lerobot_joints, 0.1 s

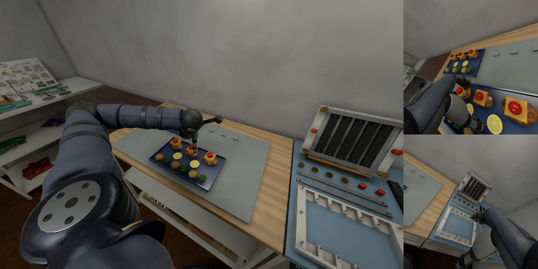R joints 130 51 -74 135 104 -102 86, 334 -152 370, 0 0 -100, 100 0 0, 96, tips 15 -12 123, 21 106 124, 4 106 125, -13 107 122, -28 104 102. L joints 90 78 -94 128 52 -97 105, 444 398 126, 1 0 -100, -57 -82 0, 85, tips 15 3 125, 24 -96 126, 6 -96 125, -10 -40 65, -22 -39 59. Torso joints 660. Base. Camera 115 56 562, 59 50 -63, 65 -76 0
{"right_j1.pos": 129.5, "right_j2.pos": 50.7, "right_j3.pos": -73.6, "right_j4.pos": 135.2, "right_j5.pos": 104.4, "right_j6.pos": -101.7, "right_j7.pos": 86.2, "right_grip.pos": 100, "right_thumb_x.pos": 14.9, "right_thumb_y.pos": -12.1, "right_thumb_z.pos": 123.1, "right_index_x.pos": 21.1, "right_index_y.pos": 105.7, "right_index_z.pos": 124.2, "right_middle_x.pos": 4.0, "right_middle_y.pos": 106.3, "right_middle_z.pos": 125.3, "right_ring_x.pos": -12.5, "right_ring_y.pos": 106.7, "right_ring_z.pos": 121.6, "right_little_x.pos": -28.1, "right_little_y.pos": 104.4, "right_little_z.pos": 102.2, "left_j1.pos": 90.0, "left_j2.pos": 78.2, "left_j3.pos": -94.0, "left_j4.pos": 128.2, "left_j5.pos": 51.5, "left_j6.pos": -96.7, "left_j7.pos": 104.5, "left_grip.pos": 88, "left_thumb_x.pos": 14.9, "left_thumb_y.pos": 3.2, "left_thumb_z.pos": 124.9, "left_index_x.pos": 24.1, "left_index_y.pos": -96.4, "left_index_z.pos": 125.8, "left_middle_x.pos": 6.3, "left_middle_y.pos": -96.4, "left_middle_z.pos": 125.3, "left_ring_x.pos": -10.1, "left_ring_y.pos": -40.3, "left_ring_z.pos": 65.5, "left_little_x.pos": -21.8, "left_little_y.pos": -39.3, "left_little_z.pos": 59.2, "t1.pos": 659.7, "forward.pos": 0.0, "left.pos": 0.0, "turn_left.pos": 0.0}

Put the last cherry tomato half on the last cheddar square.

{"right_j1.pos": 129.5, "right_j2.pos": 50.7, "right_j3.pos": -73.6, "right_j4.pos": 135.2, "right_j5.pos": 104.4, "right_j6.pos": -101.7, "right_j7.pos": 86.2, "right_grip.pos": 100, "right_thumb_x.pos": 14.9, "right_thumb_y.pos": -12.0, "right_thumb_z.pos": 123.1, "right_index_x.pos": 21.1, "right_index_y.pos": 105.6, "right_index_z.pos": 124.3, "right_middle_x.pos": 3.9, "right_middle_y.pos": 106.3, "right_middle_z.pos": 125.3, "right_ring_x.pos": -12.6, "right_ring_y.pos": 106.7, "right_ring_z.pos": 121.6, "right_little_x.pos": -28.2, "right_little_y.pos": 104.3, "right_little_z.pos": 102.2, "left_j1.pos": 92.9, "left_j2.pos": 70.8, "left_j3.pos": -96.0, "left_j4.pos": 131.1, "left_j5.pos": 54.2, "left_j6.pos": -100.4, "left_j7.pos": 109.7, "left_grip.pos": 88, "left_thumb_x.pos": 15.0, "left_thumb_y.pos": 3.1, "left_thumb_z.pos": 124.9, "left_index_x.pos": 24.2, "left_index_y.pos": -96.4, "left_index_z.pos": 125.7, "left_middle_x.pos": 6.3, "left_middle_y.pos": -96.6, "left_middle_z.pos": 125.3, "left_ring_x.pos": -10.0, "left_ring_y.pos": -40.2, "left_ring_z.pos": 65.5, "left_little_x.pos": -21.6, "left_little_y.pos": -39.2, "left_little_z.pos": 59.1, "t1.pos": 659.8, "forward.pos": 0.0, "left.pos": 0.0, "turn_left.pos": 0.0}
